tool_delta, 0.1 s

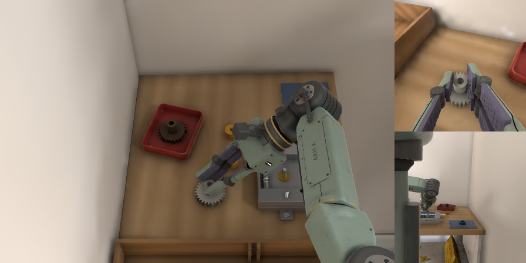R -29 948 634, -77 60 -21, -27 0 96, 21. Camera 992, -5 78 62, 100 6 0

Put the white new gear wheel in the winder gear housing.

R506500496500500500479
